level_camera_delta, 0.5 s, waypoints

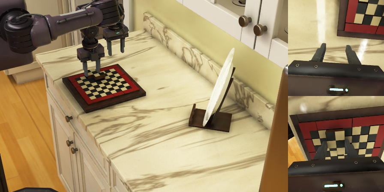R -228 1034 1745, 0 100 0, 88 0 48, 46. L -129 1018 1906, 0 100 0, -88 0 -48, 53. Base. Camera 1096, 0 55 83, 100 0 0

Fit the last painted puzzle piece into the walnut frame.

R500507499500500500490 L500500500500500500500 B500500500
